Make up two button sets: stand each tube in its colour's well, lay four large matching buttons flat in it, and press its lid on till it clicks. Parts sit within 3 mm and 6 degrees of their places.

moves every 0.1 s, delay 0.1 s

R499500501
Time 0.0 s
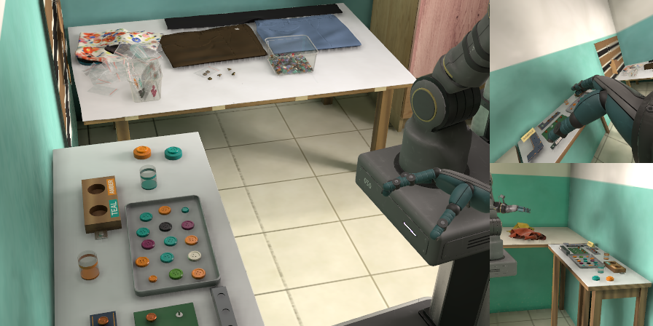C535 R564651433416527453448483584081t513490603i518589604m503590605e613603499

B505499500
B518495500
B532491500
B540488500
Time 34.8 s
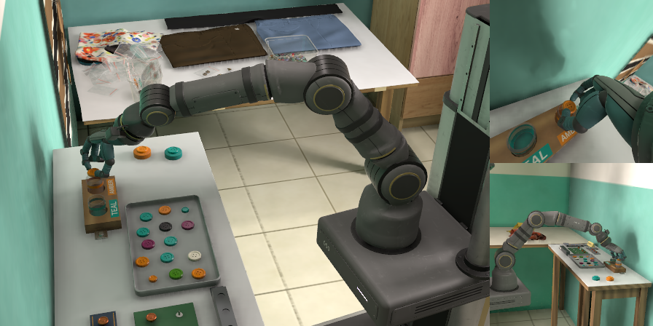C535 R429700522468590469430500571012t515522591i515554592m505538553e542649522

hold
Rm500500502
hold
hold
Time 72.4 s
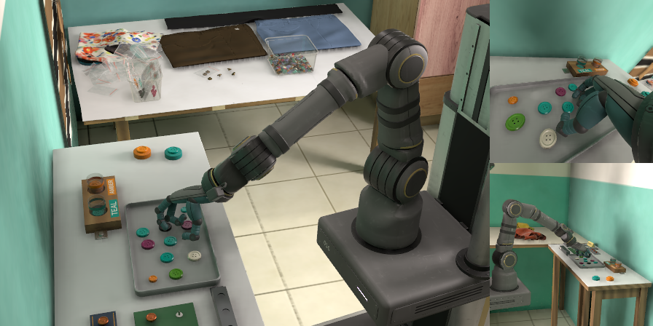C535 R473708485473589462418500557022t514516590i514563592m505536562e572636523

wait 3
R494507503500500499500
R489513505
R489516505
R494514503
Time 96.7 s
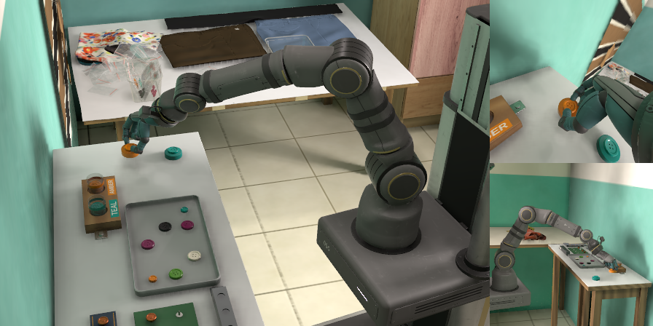C535 R441702547460588473444500583011t514523590i514555592m505536556e551643526

R481483457499485500500t501504499i501495498
R484490464500488500500t501505498i501494498m500501498
R487496471500492500500t501506498m500500498
R492499482500495500500t500507497i501494497m500500498
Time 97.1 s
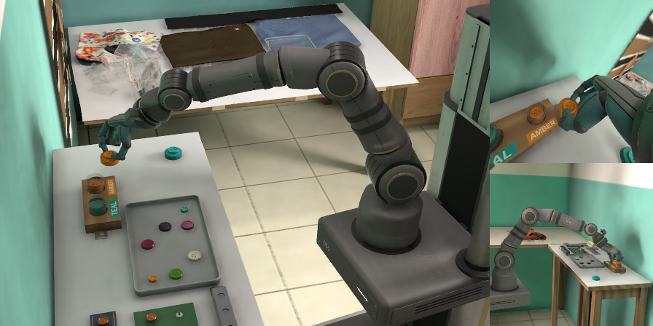C535 R434697531466588467430500571011t515522591i515555592m505538555e547645525

Rt500505498i501495498
R500500499t500503499i501497499
Ri500497499m500500501
R500500500m500500502
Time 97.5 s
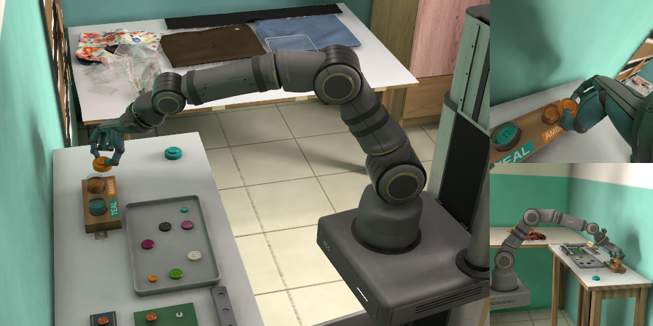C535 R433697528467588465428500569011t515522591i515555592m505538553e547645525

hold
hold
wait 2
R496501494
R492501487
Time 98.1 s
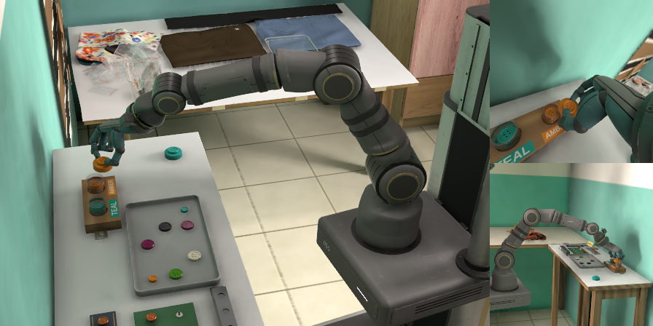C535 R433697528467588465428500569011t515522591i514555592m505538555e546645525

R490501483e492506497
R491500485
R494502491499501501500
R497504495
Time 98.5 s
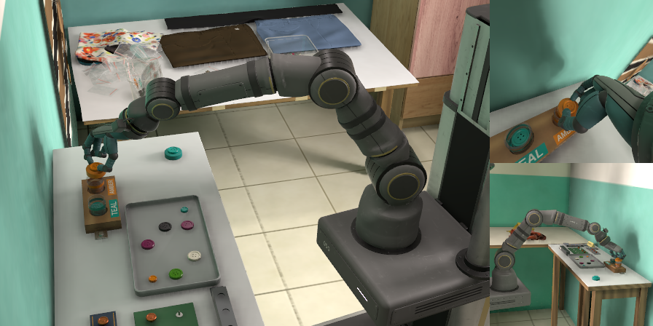C535 R430698523467588465428500569011t515522591i514555592m505538555e543647524

R500505499
R500505500
R500504501
R500505500
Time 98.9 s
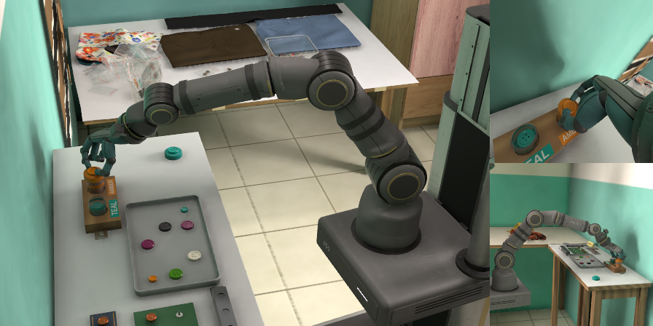C535 R429699522466587465428500570011t515523591i514555592m505538555e543648523

R500506501
R500506500i501496498m500500501
Rt499503499
R499502500
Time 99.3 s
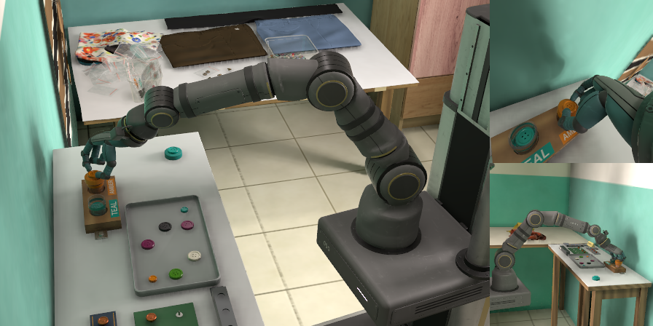C535 R429701522466587465429500570011t515522591i515555591m505537556e543648523

R499502500t499504498
Rt499505498i500496499m500500499
Ri500495499m500500498
R499502500501499499500t500506497i501494498
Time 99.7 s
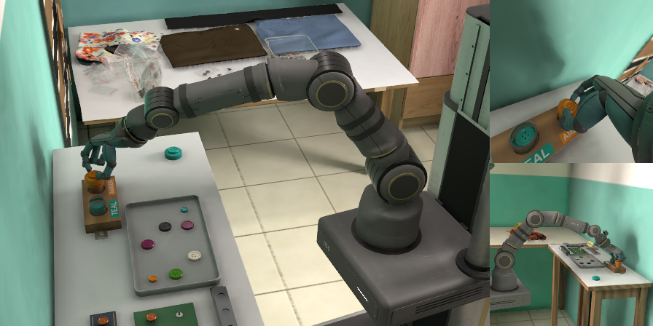C535 R429701522466587465429500570011t515523591i515555591m505538555e543648523

R499502500506499494500t500507497m500500498
R499502499511500489500
R498502499514500486500
R498501499515500486500
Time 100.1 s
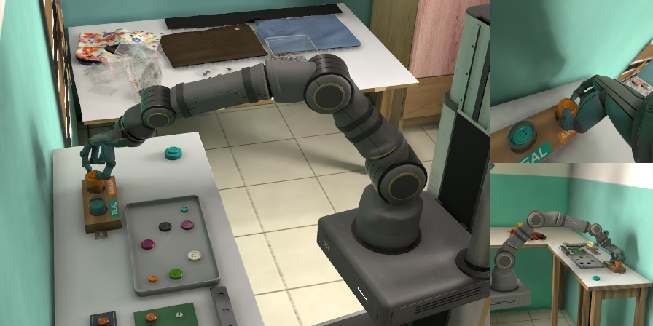C535 R429701522473593473428500570011t515523591i515555591m505538553e539651521

R499501499515500486500
R499502499514500486500
R499506499509500490500
R500510499
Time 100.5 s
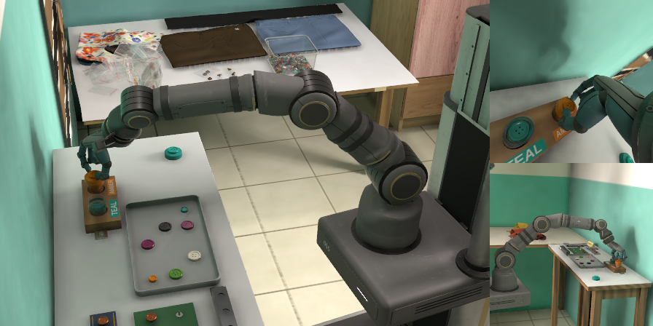C535 R430701522490599490428500569011t515523591i515555591m505538553e533658518

R500513500
R500516500501500499500
R499518500
R499518500
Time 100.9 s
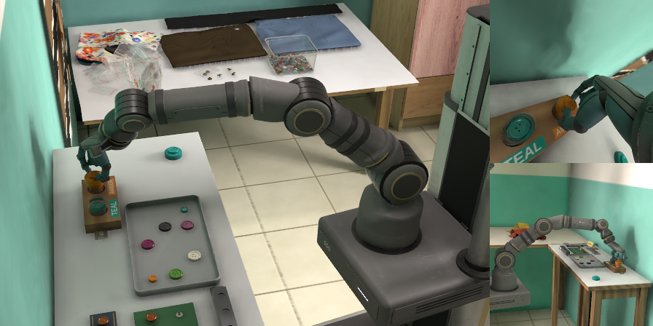C535 R430702522491599492428499569011t515523589i515556591m505538553e533658518

R498519500
R498518500
R498513501
R498508501
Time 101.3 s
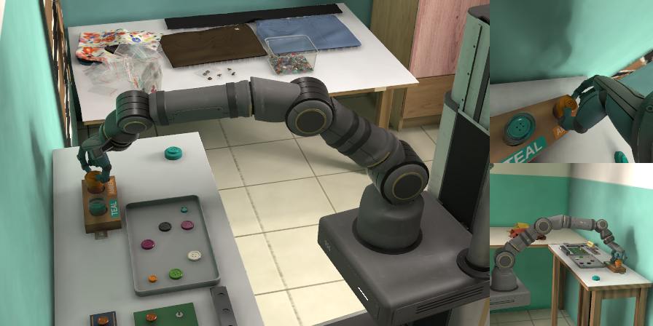C535 R430702522491599492428499569011t515523589i515556590m505538553e532658518

R498503501
R499498500
R499496500498500501500
R500494500496500503500
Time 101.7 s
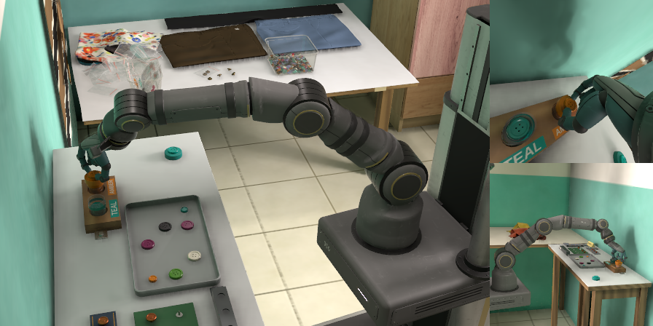C535 R430702522492599492428500569011t515523590i515556591m505538553e532658518

R500493501t500505499
R500493500t500503499i500496498
Ri500497499m500500501
R500498500m500500502
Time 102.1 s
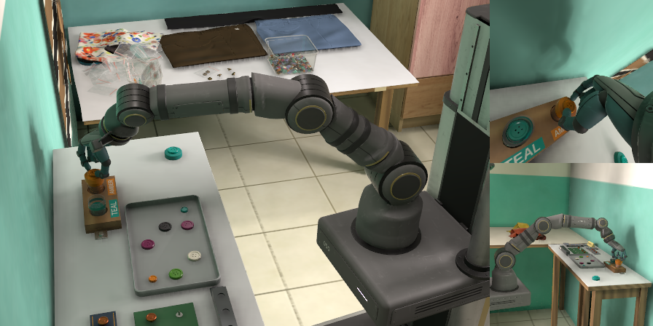C535 R430700522490599489428500570011t514523591i514555592m505538553e533657518

hold
hold
hold
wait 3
R499503500
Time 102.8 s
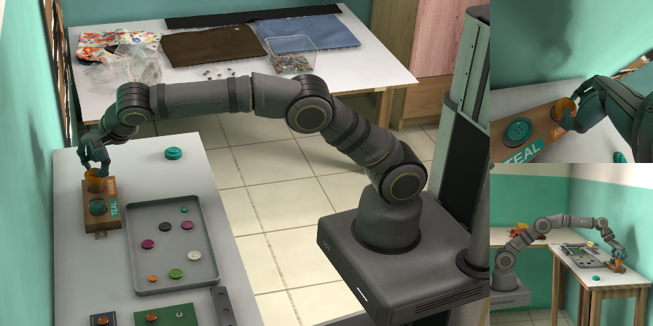C535 R430699522490599489428500569011t514523590i514555592m505538555e533657518

R499505500
R499507500
R500506500500499500500
R500505500500492501500
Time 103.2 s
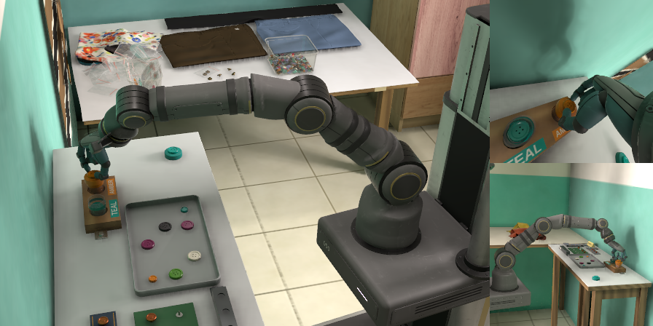C535 R430701522489599489427500569011t514523590i514555592m505538555e533657518

R500505500500486500500i501496498m500499501
R499504500500488500500t500504499
R499504500i501495498m500500499
Rt499505498i501494498
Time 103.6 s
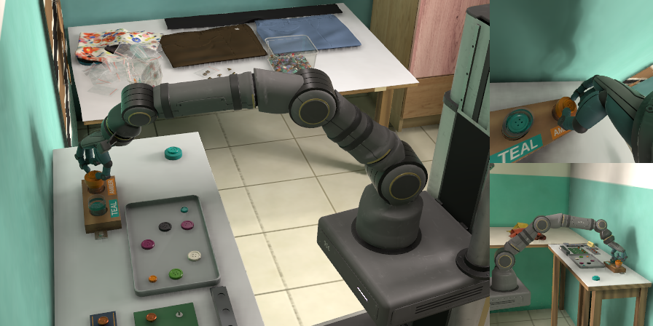C535 R430701522490599488419499559011t515523590i515555591m505537555e535655520

Rt499506498m500500498
Ri501493498m500501498
Rt500505499i501495499
Rt500502500i500498500m500500501
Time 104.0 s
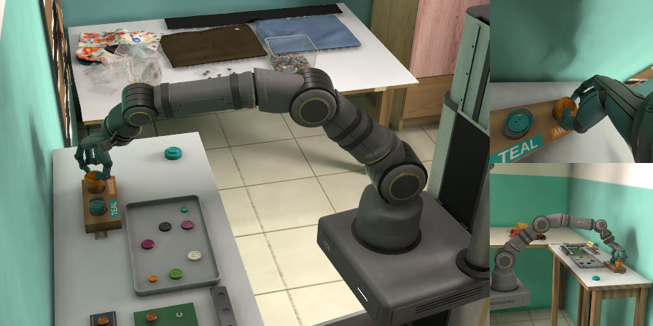C535 R430701522490599488419499559011t515523590i515555591m505538553e535655520

R499503501t500499500i500501500
R499502501t500498500
R499501500t500497500i500502500
R500498500t500497500i500503500
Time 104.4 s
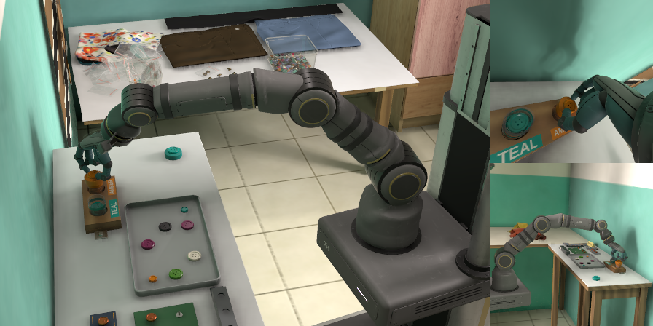C535 R429702522491599488419500559014t515521590i515557591m505537555e535655521

R501494501t499494500i499506500m500500501
R505489506499502501500t499496500m500499504
R511486511498504502500m500500505
R517490517497506503500m500500505
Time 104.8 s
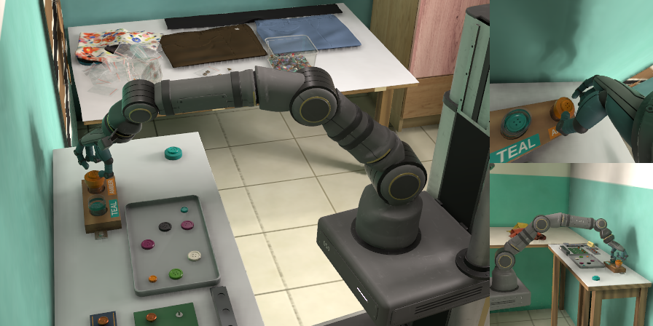C535 R432698524489598487421499562021t514516590i514562591m505537559e537653521

R522497521497507504500m500500504
R526504526496510505500
R530507529495512506500
R534509533494514506500m500500501
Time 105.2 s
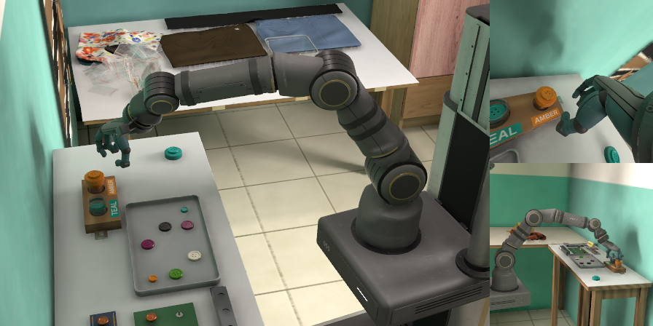C535 R442699534479596483430498572021t514516590i514563591m505537562e548645523

R537510536494515507500
R539511538494516507500
R540511538494516507500
R538511536493516507500
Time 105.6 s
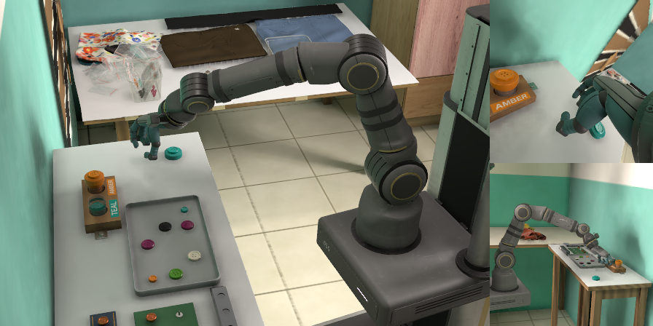C535 R454703546468593481444498583021t514516590i514563591m505537562e561639526

R536511535494515507500
R528509527495511505500
R520506519497508503500
R510503510
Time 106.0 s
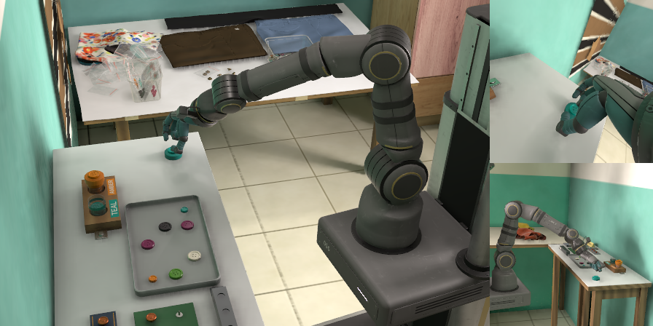C535 R465706557458589481458500591021t514516590i514563591m505537562e570636528

hold
R500500501500500500500
R499500500
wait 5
R496507506
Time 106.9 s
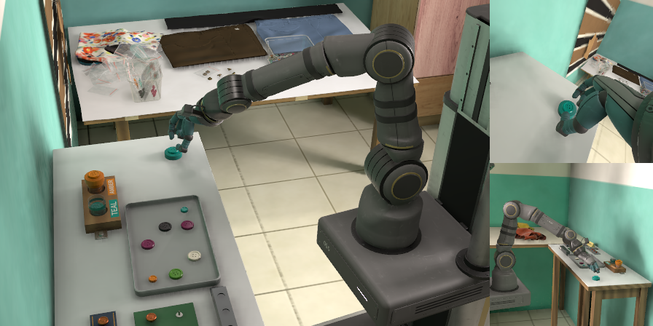C535 R466706558457588481459500591021t514516590i514563591m505537562e570636529

R494513510
R494517510
R497514506
R499509502
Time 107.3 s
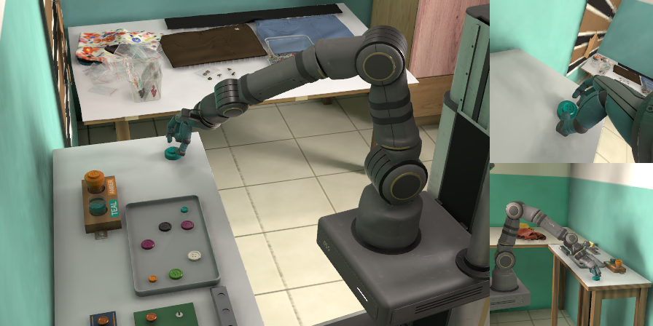C535 R464712561457588481459500591021t514516590i514563591m505537562e566637528

hold
R499501500
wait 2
Rt500502501i500498501
R500501500t500505501i500496501
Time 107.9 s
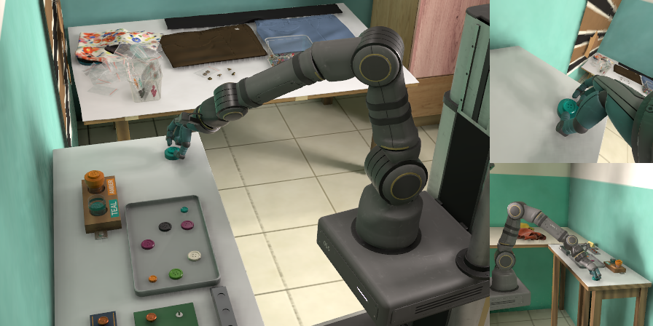C535 R464712561457588481459500591020t514516590i514562591m505537562e565637528

Ri501495500
Ri501495500
Rt499500500i500499500
R499501500t499500499i500497498m500500499
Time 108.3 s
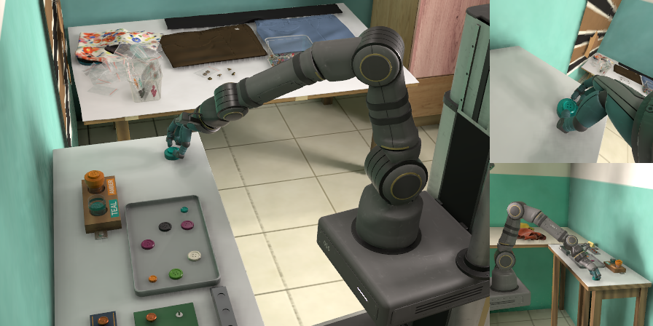C535 R464712561457588481459500591016t515520591i514559592m505537562e565637528

Rt499502499i500495498m500500497
R499500500t500504498i501494497
R500497500i501494498m500500497
R499493499t500505499m500500497
R495487493500499500500t500503500i501495499
